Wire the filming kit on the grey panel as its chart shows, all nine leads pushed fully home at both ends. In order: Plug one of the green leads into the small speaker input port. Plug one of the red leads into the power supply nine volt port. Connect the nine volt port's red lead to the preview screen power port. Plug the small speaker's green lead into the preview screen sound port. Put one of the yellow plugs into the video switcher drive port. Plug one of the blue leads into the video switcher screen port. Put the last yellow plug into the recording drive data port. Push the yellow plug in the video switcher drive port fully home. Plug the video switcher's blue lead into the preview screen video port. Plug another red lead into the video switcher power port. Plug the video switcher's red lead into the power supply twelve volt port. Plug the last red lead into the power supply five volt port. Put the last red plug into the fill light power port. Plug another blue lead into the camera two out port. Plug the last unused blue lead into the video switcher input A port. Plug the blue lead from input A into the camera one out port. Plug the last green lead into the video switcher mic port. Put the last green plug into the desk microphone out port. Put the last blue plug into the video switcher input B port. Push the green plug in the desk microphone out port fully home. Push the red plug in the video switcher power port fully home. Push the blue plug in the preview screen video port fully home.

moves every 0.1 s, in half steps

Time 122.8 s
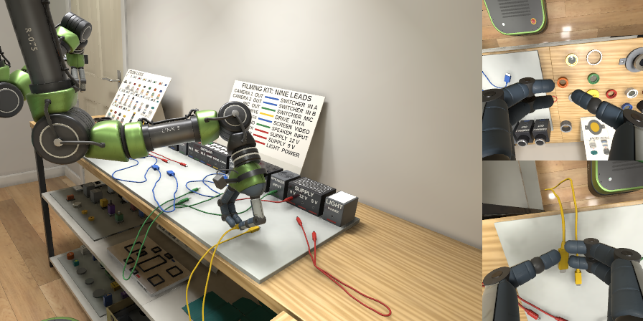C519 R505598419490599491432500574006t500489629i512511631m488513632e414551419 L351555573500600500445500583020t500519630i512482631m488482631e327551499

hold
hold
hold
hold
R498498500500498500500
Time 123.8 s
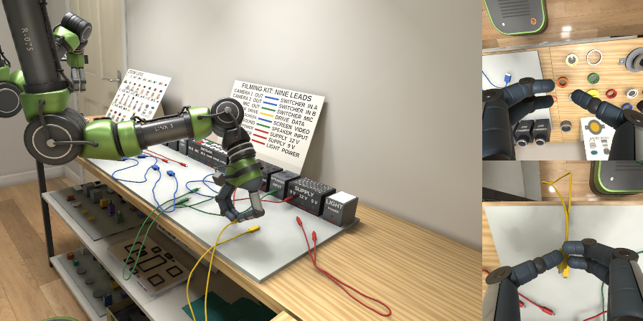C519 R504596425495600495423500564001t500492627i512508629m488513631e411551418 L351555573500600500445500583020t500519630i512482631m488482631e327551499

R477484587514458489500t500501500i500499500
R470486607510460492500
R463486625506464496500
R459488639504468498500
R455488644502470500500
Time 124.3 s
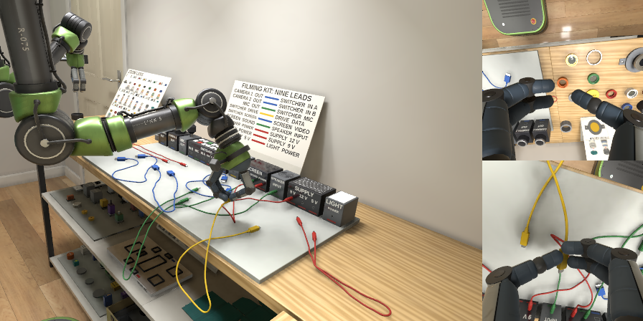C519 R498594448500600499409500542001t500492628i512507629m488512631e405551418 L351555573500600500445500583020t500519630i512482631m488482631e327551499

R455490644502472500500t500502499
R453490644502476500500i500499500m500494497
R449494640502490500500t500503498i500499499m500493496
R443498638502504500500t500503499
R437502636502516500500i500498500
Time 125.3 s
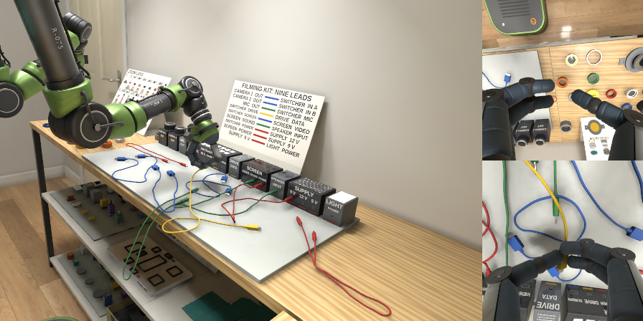C519 R476594502500600500414499551000t500492628i512506629m488512632e414548436 L351555573500600500445500583020t500519630i512482631m488482631e327551499

R454512618507526516500
R468518607513522522500
R483526589515518525500
R493532574513514521500
R506536556509508514500
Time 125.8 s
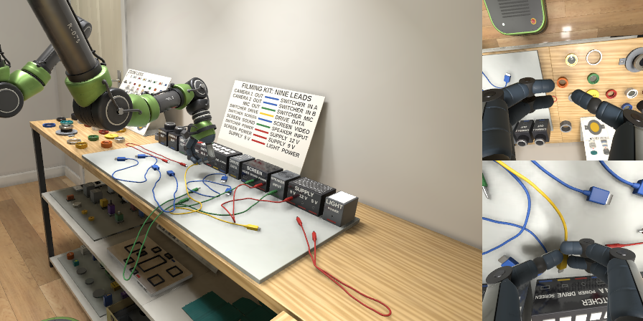C519 R470599521487599508423485562000t500492628i512506629m488512632e421542451 L351555573500600500445500583020t500519630i512482631m488482631e327551499

R514536545
R519532533504502504500
R517526523
R512516512
hold
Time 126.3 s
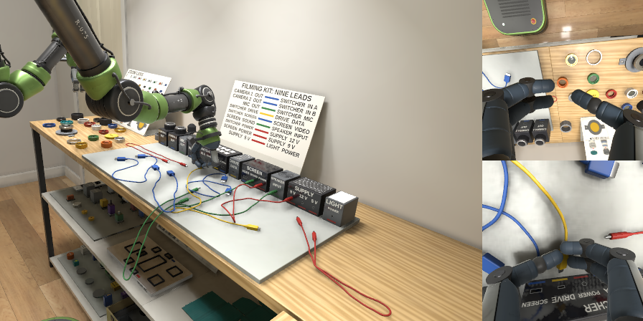C519 R474605527484598510424482563000t500492628i512506629m488512632e425538458 L351555573500600500445500583020t500519630i512482631m488482631e327551499

R502502500
R500500498502500500500
hold
hold
R494496496498500496500
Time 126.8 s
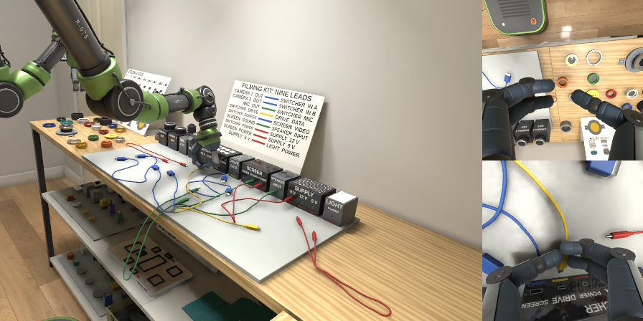C519 R474605527484598510424481562000t500492628i512506629m488512632e426538458 L351555573500600500445500583020t500519630i512482631m488482631e327551499

R486494493494500490500
R478492491489500484500
R472492489487500479500
R472498489487500479500
R474504491489500482500
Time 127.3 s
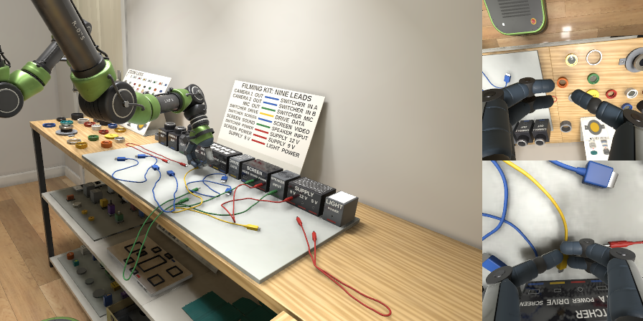C519 R470604526495600503423494563000t500492628i512506629m488512632e422539458 L351555573500600500445500583020t500519630i512482631m488482631e327551499

R482514491490500488500
R490520494494500492500
R494522496
R498520498t500503499i500499499m500492495
hold
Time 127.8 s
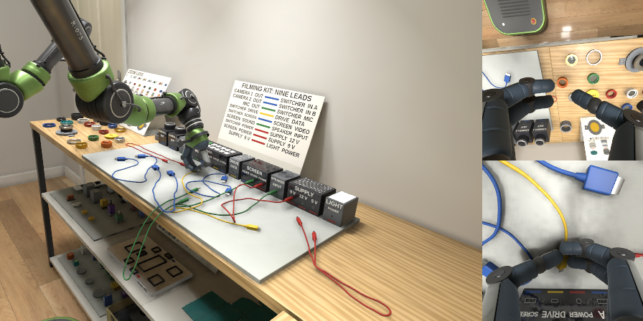C519 R468608525500600500423500563000t500492628i512505628m488512631e420540458 L351555573500600500445500583020t500519630i512482631m488482631e327551499

hold
hold
hold
Rt500502499i500501501m500494497
Rt500501500i500500501m500498499
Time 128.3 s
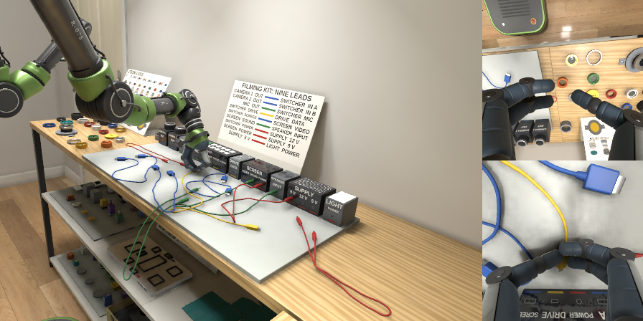C519 R468608525500600500423500563000t500491628i512505627m488512631e420539458 L351555573500600500445500583020t500519630i512482631m488482631e327551499

Rt500499500i500501500m500501500
Rt500498500i500502500m500502500
Rt500497500i500504501m500504500
Rt500496500i500506501m500505500
Rt500490501i500514504m500509500
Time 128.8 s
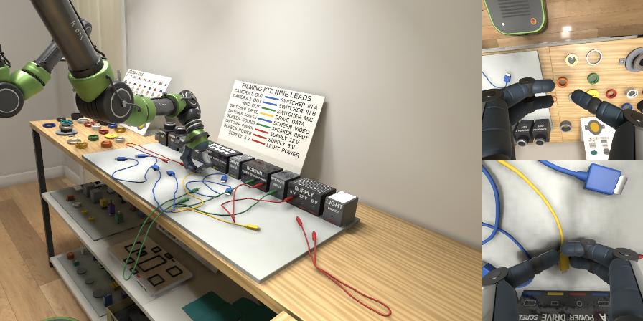C519 R468608525500600500423500563008t500487628i512508626m488517631e420539458 L351555573500600500445500583020t500519630i512482631m488482631e327551499

Rt500489501i500516505m500506500
Rt500493501i500511504m500502500
Rt500498500i500504501
R500500498t500501500i500499500
R500502498i500499500
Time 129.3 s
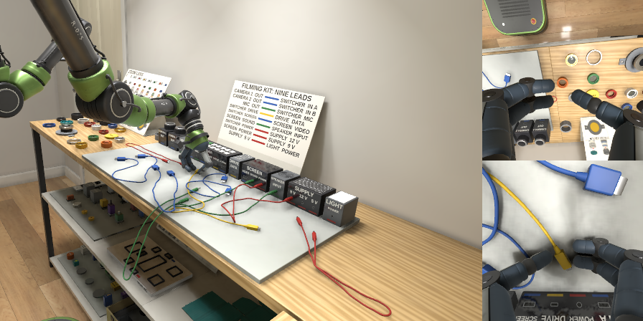C519 R468609525500600500423500563024t500479629i512520631m488520631e420539458 L351555573500600500445500583020t500519630i512482631m488482631e327551499

hold
R500502498
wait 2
R498484498
R498466498t500500501
R500444498500496500500
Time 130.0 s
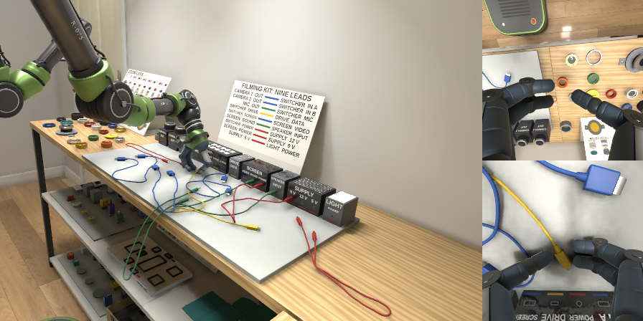C519 R468607525500600500423500563023t500480629i512520631m488520631e420540458 L351555573500600500445500583020t500519630i512482631m488482631e327551499

R500434500500492500500
R504438504500480500500
R506450508500468500500
R508466512500460500500
R509478514500456500500
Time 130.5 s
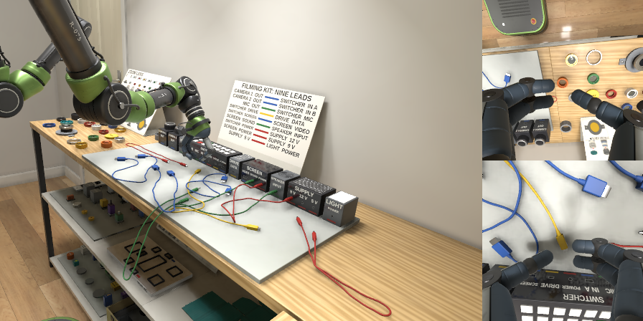C519 R469597526500600500415500552023t500480630i512520631m488520631e419540456 L351555573500600500445500583020t500519630i512482631m488482631e327551499

R508488512500460500500
R508492510500464500500
R504496506500472500500
R504496506500478500500
R502498502502486500500
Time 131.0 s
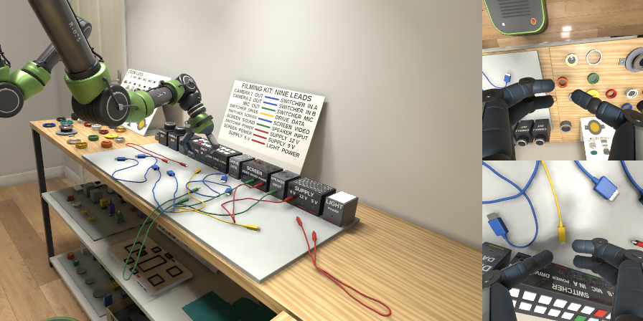C519 R470595529500600499405500531023t500480630i512520631m488520631e419541455 L351555573500600500445500583020t500519630i512482631m488482631e327551499

hold
R500498498
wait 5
R500500496
hold
hold
R498508494
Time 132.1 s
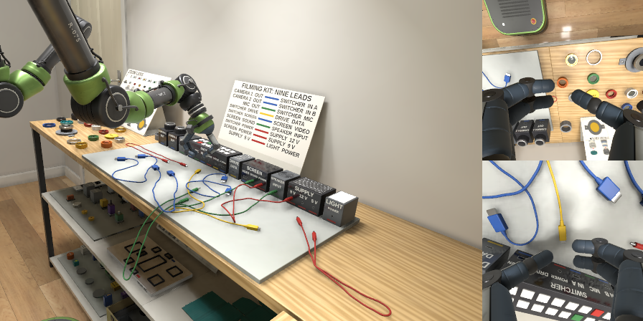C519 R471595529500600500404499528023t500480630i512520631m488520631e418541455 L351555573500600500445500583020t500519630i512482631m488482631e327551499

R496518490
R495532484498498500500
R493540480
R495546480
R495548482
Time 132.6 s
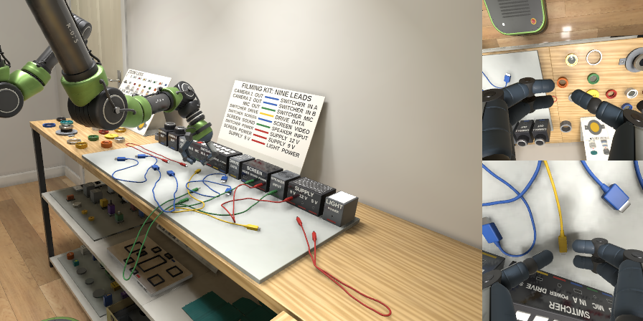C519 R470602526500600499404500527023t500480630i512520631m488520631e418542453 L351555573500600500445500583020t500519630i512482631m488482631e327551499

R496544488
R496538492
R498530496
R498522498
R500514498
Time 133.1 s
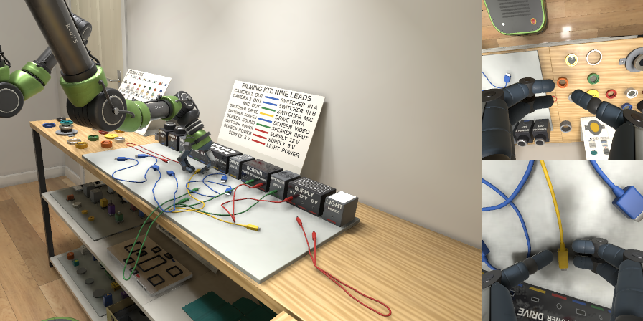C519 R469609525500600499404500527023t500480630i512520631m488520631e417543452 L351555573500600500445500583020t500519630i512482631m488482631e327551499

hold
Rt500499500
hold
R498504498500500500500
hold
Rt500503501i500496500m500495500
Rt500504501i500495500
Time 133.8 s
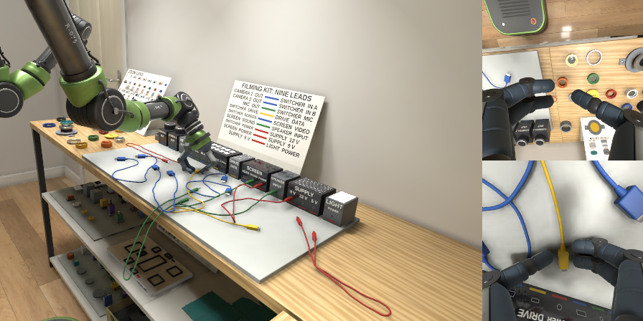C519 R470609525500600499404500527022t500480629i512519631m488519631e417543452 L351555573500600500445500583020t500519630i512482631m488482631e327551499

Ri500495500m500495500
Rt500504501i500495500m500495500
Rt500505501i500495500m500495500
Rt500505500i500495500m500494500
Rt500505500i500495500m500494500
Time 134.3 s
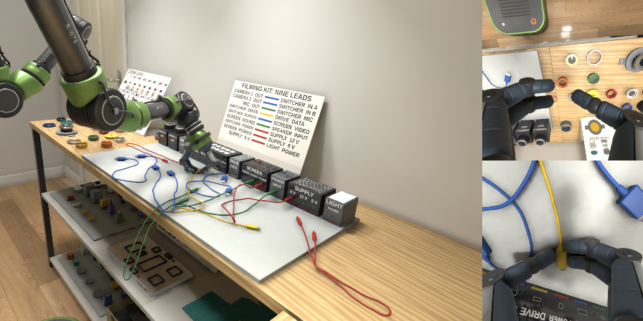C519 R470609525501600500404501527010t500484630i512511631m488512631e417543452 L351555573500600500445500583020t500519630i512482631m488482631e327551499

Rt500501500i500495500m500499500
Ri500495500m500501499
Rt500502499i500499499m500497498
Rt500505498m500495498
Ri500499498
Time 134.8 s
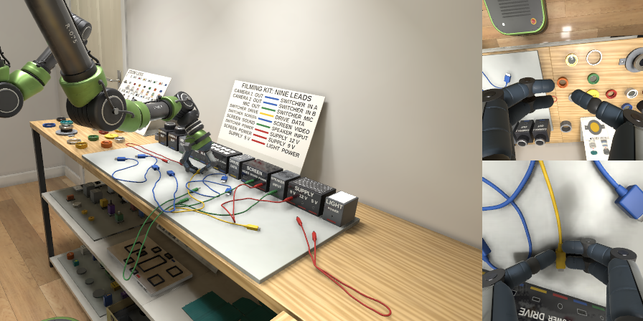C519 R470609525500600500404501527008t500484629i512508631m488509631e417543452 L351555573500600500445500583020t500519630i512482631m488482631e327551499

R496502498m500497499
R496498498
R496492498
R496482498
R498472498
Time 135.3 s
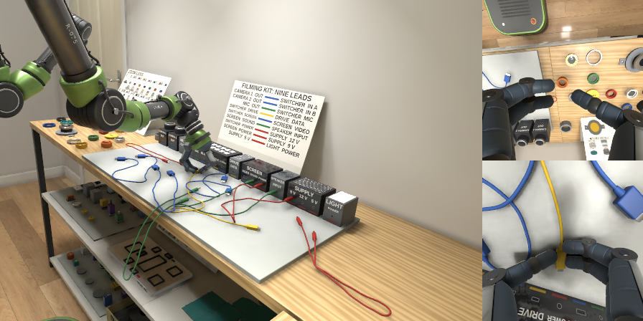C519 R469608525500600499404500527007t500485629i512508630m488510631e417543452 L351555573500600500445500583020t500519630i512482631m488482631e327551499

R500462498
R500456498
R500454498
R500456498
R498468498
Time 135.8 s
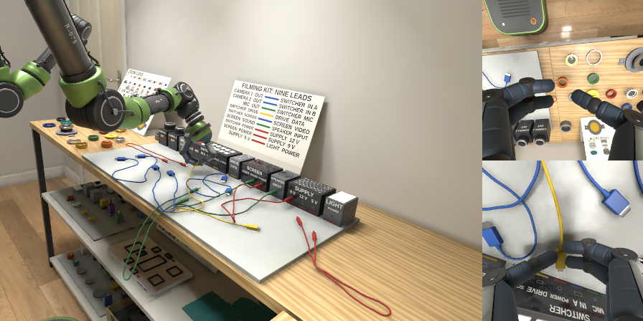C519 R469601525500600500404500527007t500485629i512508630m488510632e417543451 L351555573500600500445500583020t500519630i512482631m488482631e327551499

hold
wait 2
R500498498
hold
Rt500504498i500498499m500495497
R500498496502506500500t500506497i500497498m500494496
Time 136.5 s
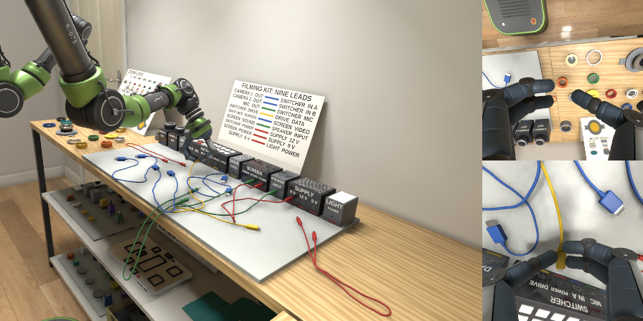C519 R469598525500600499404500527007t500485629i512508630m488510632e417543451 L351555573500600500445500583020t500519630i512482631m488482631e327551499

R498498494504516502500
R498500492506526502500i500496498
R498500490506534504500m500493496
R498502490508540504500
R500504490508544506500
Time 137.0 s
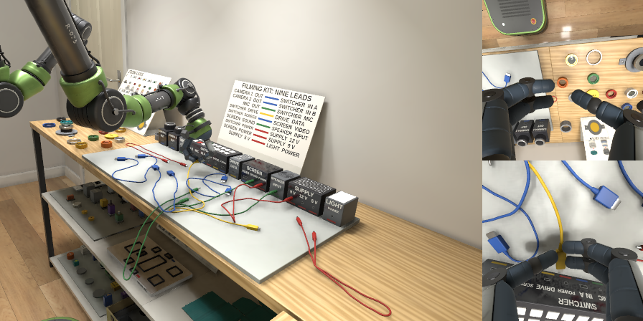C519 R469599524498600503409497542006t500486629i512508630m488510631e418543452 L351555573500600500445500583020t500519630i512482631m488482631e327551499

R502508496508542504500
R508514502506534504500
R514520509504524502500
R520526513502514502500
R519524515
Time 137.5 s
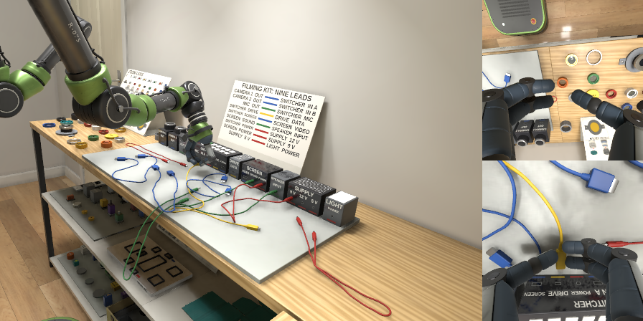C519 R471602525497600507421493561006t500486629i512508630m488510631e420541454 L351555573500600500445500583020t500519630i512482631m488482631e327551499

R517520515
R512514510
hold
hold
hold
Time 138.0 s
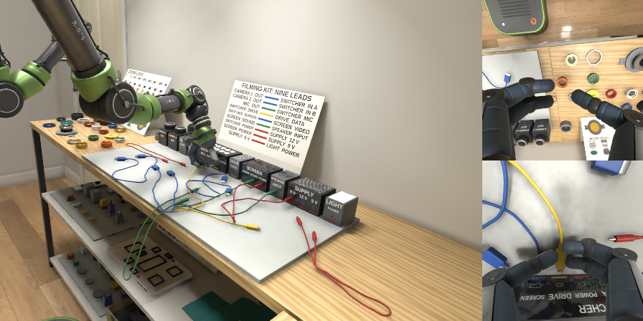C519 R473605527497600507421493561006t500486629i512508630m488510631e422539457 L351555573500600500445500583020t500519630i512482631m488482631e327551499

hold
R502498500504502504500
R504498502508502508500
R508498504512500512500
R510500506512500512500
R510500506511500514500
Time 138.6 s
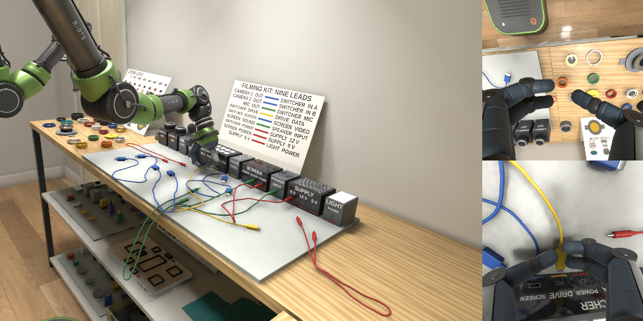C519 R474605528492599512422486561006t500486629i512508630m488510631e424539457 L351555573500600500445500583020t500519630i512482631m488482631e327551499

R510500506512500512500
R514498511508500510500
R517498515
R517498517
R516498513
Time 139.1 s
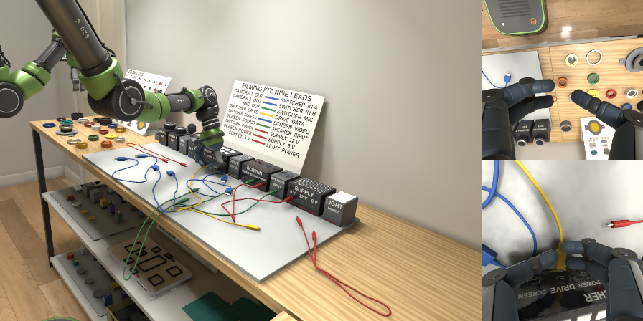C519 R477605531485598516423478560006t500486629i512508630m488510631e427537459 L351555573500600500445500583020t500519630i512482631m488482631e327551499

R512498510
R510498506502500500500
R508498506506500504500
R508496506508500506500
R506496506500500498500
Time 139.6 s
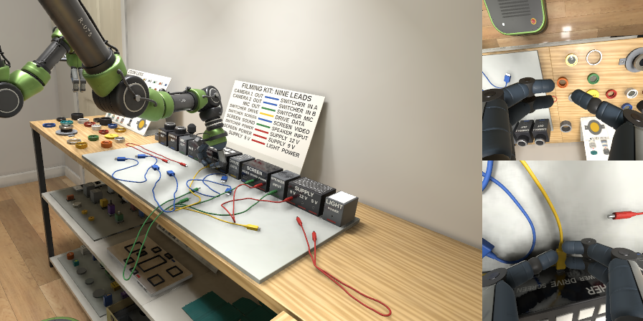C519 R479605533484597518424476560006t500486629i512508630m488510631e429536460 L351555573500600500445500583020t500519630i512482631m488482631e327551499

R506496504492500490500
R506496506496500494500
R506498506504500504500
R508498506502500502500
R508498504494500494500
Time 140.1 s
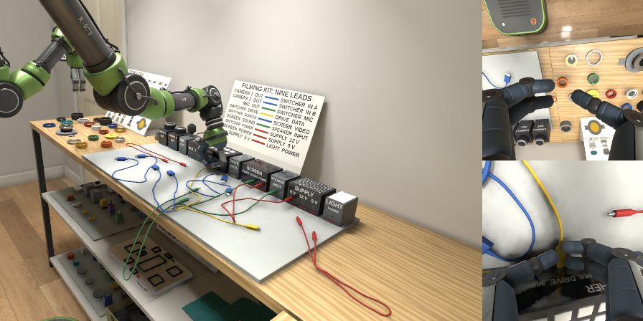C519 R479605533484597517424477560004t500487628i512508630m488509631e429535462 L351555573500600500445500583020t500519630i512482631m488482631e327551499

R506498502494500494500t500503499
R506496504500500498500
hold
hold
hold
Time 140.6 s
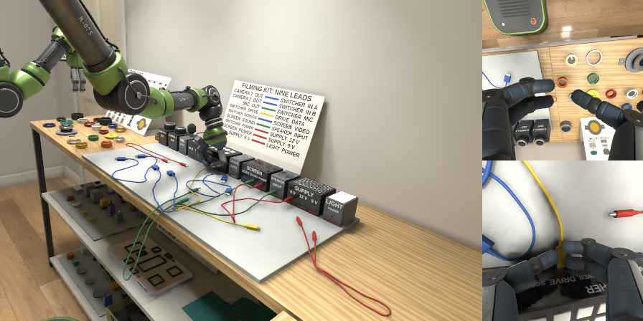C519 R479605533486598516423479560004t500487628i512508631m488509631e429534462 L351555573500600500445500583020t500519630i512482631m488482631e327551499

R506496502502500500500
hold
hold
Rt500505498i500494496m500492496
Rt500509495i500491494m500489494
R508496506t500510494i500490493m500488493
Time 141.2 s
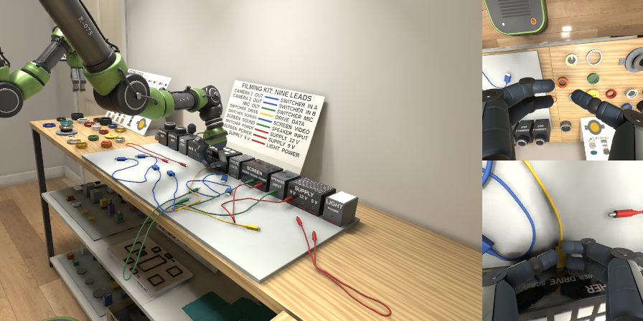C519 R479605533485598516423479560004t500487628i512507630m488509631e429535462 L351555573500600500445500583020t500519630i512482631m488482631e327551499

R510496508t500511494
R514496511
R516496513
R517496515t500512492i500491494m500488494
R519494517
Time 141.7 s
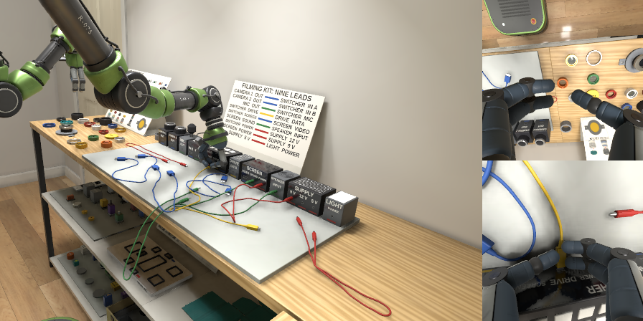C519 R479605533485598516423479560004t500488628i512508631m488510631e430534463 L351555572500600500445500583020t500519630i512482631m488482631e327551499

R521494519
R523494521
hold
R521492521
R514494513
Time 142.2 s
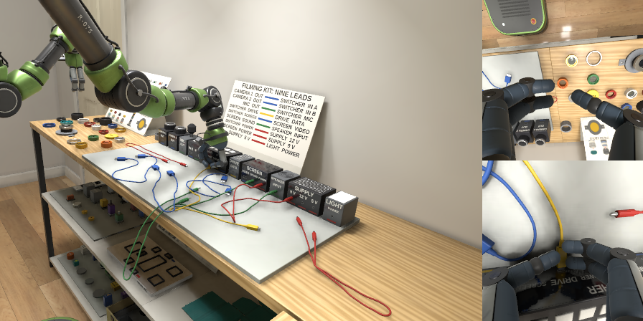C519 R479605533485598515423479560003t500489627i512508632m488510631e430533463 L350554572500600500445500583020t500519630i512482631m488482631e327551499

R506494506
R502496502
R498496500
hold
hold
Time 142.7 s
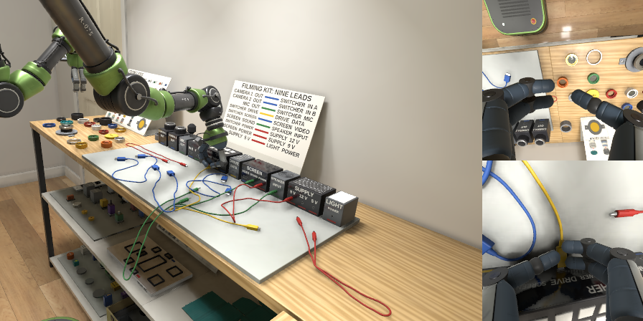C519 R479605533486598516423478560003t500488627i512508631m488510631e429535462 L351555573500600500445500583020t500519630i512482631m488482631e327551499

hold
hold
hold
hold
R494498496t500508495i500493495m500489494
R488498490t500507496i500494496m500491495
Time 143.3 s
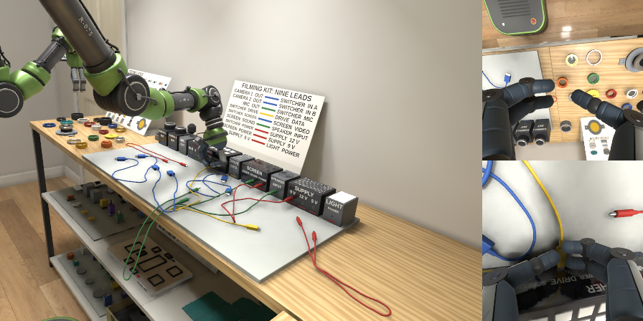C519 R479605533486598517423478560003t500488627i512507631m488510631e429535461 L351555573500600500445500583020t500519630i512482631m488482631e327551499

R481500481t500505498i500495497m500492496
R477500475t500504498i500498499
R475498475t500501500i500502500m500494496
R477498475i500502501
R481498479
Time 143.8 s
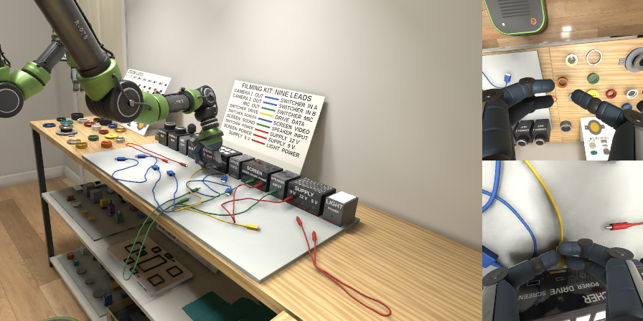C519 R475605530486598517423479560001t500488628i512504629m488509631e425539457 L351555573500600500445500583020t500519630i512482631m488482631e327551499

R485500483m500494497
Rm500495498
Rt500503499
hold
hold
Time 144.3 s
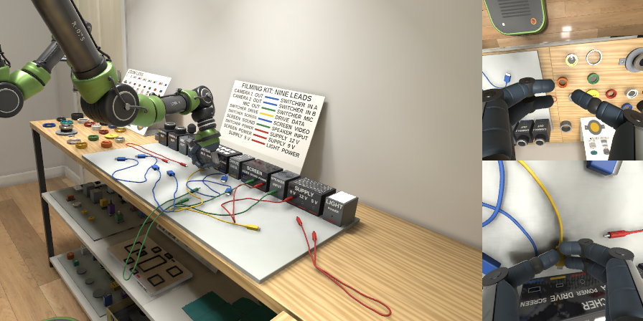C519 R473605528486598516423479560002t500488629i512505629m488509631e424540455 L351555573500600500445500583020t500519630i512482631m488482631e327551499

R494496494496502496500
R488494492490502492500
R482494487485502485500
R479494485479500483500t500504498i500499500
R479498483479500481500
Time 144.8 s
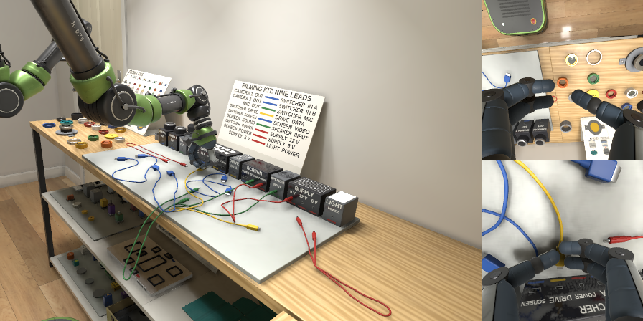C519 R472604526492599510423487562001t500488629i512505629m488509631e422540455 L351555573500600500445500583020t500519630i512482631m488482631e327551499

R481504485481500483500
R484512487486500487500m500494497
R490520492490500494500t500504497
R496520496
R498520498
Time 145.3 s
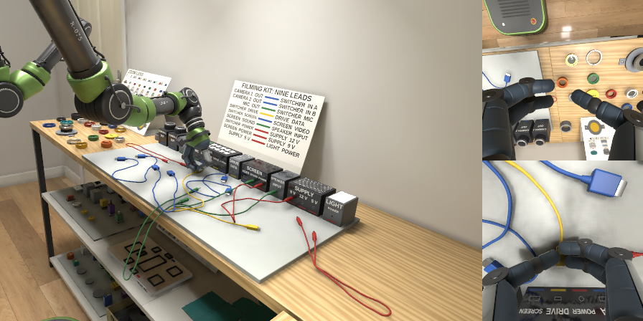C519 R469607524499600500422499563001t500488628i512504629m488509632e420540457 L351555573500600500445500583020t500519630i512482631m488482631e327551499

hold
R498508496
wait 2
Rt500503499m500496498
Rt500501500m500498500
Rt500499500i500501500m500501500
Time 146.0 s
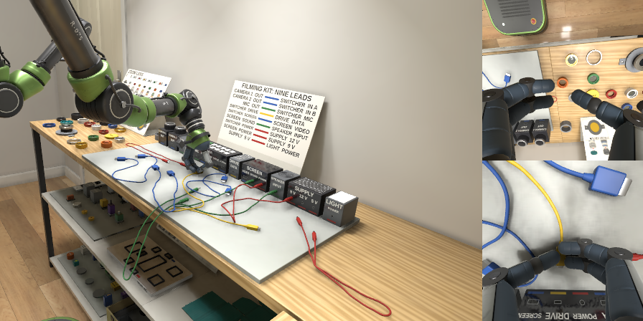C519 R469608524500600500422500563001t500488628i512504629m488509631e420540457 L351555573500600500445500583020t500519630i512482631m488482631e327551499

Rt500498500i500503500m500502500
Rt500496500i500504500m500504500
Rt500495501i500505501m500505500
Rt500489502i500515502m500509500
Ri500518503
